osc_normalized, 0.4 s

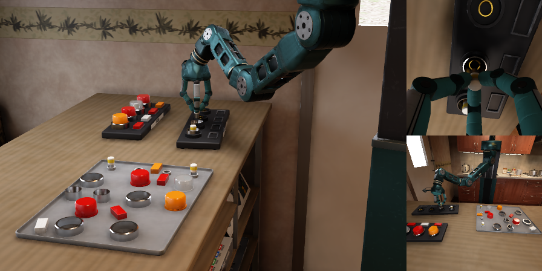R 578 -309 935, -1 0 -100, -100 -3 1, 10, tips 0 -13 151, 13 7 151, -11 7 151. Base. Camera -273 1183 1405, 46 -83 -31, -88 -48 -1

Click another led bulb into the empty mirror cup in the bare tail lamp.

[0.005, -0.009, -0.036, 0.007, -0.006, -0.006, 0.64, 0.000, -0.062, 0.071, 0.056, 0.037, 0.112, -0.055, 0.037, 0.118, 0.000, 0.000, 0.000]
